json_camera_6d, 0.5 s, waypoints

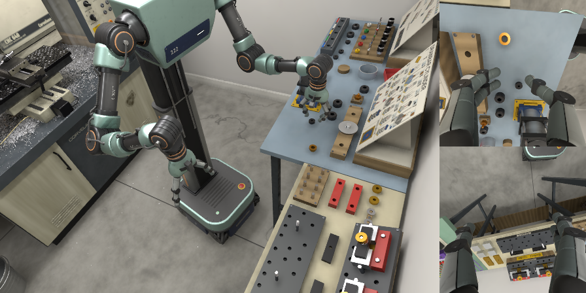R -83 124 947, 25 69 68, 65 -64 41, 126, tips 0 -75 146, 12 74 147, -12 74 147. L 387 -128 1230, 14 65 74, -87 -28 41, 41, tips 0 30 145, 12 -28 147, -12 -28 146. Base. Camera 1866, -15 -66 -74
{"right": {"position": [-0.083, 0.124, 0.947], "rotation": [-0.721, -0.339, 0.605, 0.647, -0.644, 0.409], "gripper": 0.126, "thumb": [0.000, -0.075, 0.146], "index": [0.012, 0.074, 0.147], "middle": [-0.012, 0.074, 0.147]}, "left": {"position": [0.387, -0.128, 1.230], "rotation": [-0.477, 0.703, -0.527, -0.867, -0.278, 0.414], "gripper": 0.041, "thumb": [0.000, 0.030, 0.145], "index": [0.012, -0.028, 0.147], "middle": [-0.012, -0.028, 0.146]}, "base": [0.000, 0.000, 0.000]}

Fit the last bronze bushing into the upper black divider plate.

{"right": {"position": [-0.083, 0.124, 0.947], "rotation": [-0.723, -0.345, 0.599, 0.648, -0.641, 0.412], "gripper": 0.126, "thumb": [0.000, -0.075, 0.146], "index": [0.012, 0.074, 0.147], "middle": [-0.012, 0.074, 0.147]}, "left": {"position": [0.385, -0.039, 1.232], "rotation": [-0.489, 0.698, -0.523, -0.860, -0.286, 0.423], "gripper": 0.042, "thumb": [0.000, 0.030, 0.145], "index": [0.012, -0.029, 0.147], "middle": [-0.012, -0.029, 0.146]}, "base": [0.000, 0.000, 0.000]}
